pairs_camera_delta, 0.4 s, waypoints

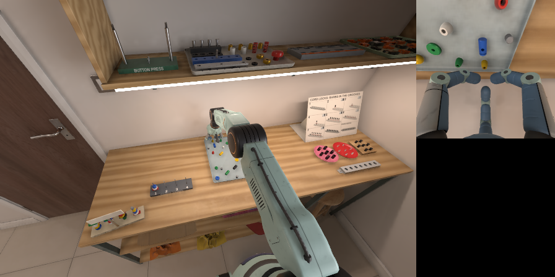R 29 -12 1026, -8 45 89, -94 -32 8, 20, tips 0 -18 133, 15 9 133, -15 9 132. Base. Camera 774, 0 -71 -71

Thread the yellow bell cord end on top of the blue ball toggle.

position x=+2 y=+29 z=+33 rotation rx=+0.3 ry=+0.0 rz=-0.7 grip=+1 thumb thumb_x=+0 thumb_y=+0 thumb_z=+0 index index_x=+0 index_y=+0 index_z=+0 middle middle_x=+0 middle_y=+0 middle_z=+0 | base forward=+0 left=+0 turn_left=+0.0
